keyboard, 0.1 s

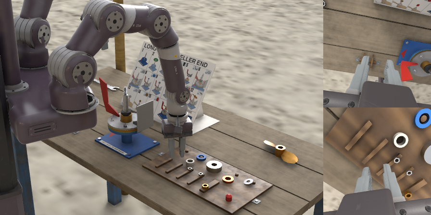R 50 870 1511, 0 100 1, 98 0 19, 24. L -243 638 1973, 0 100 0, 71 0 -71, 30. Base. Camera 945, 0 42 91, 100 0 0

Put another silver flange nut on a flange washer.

R> d15 f6 w2 q1
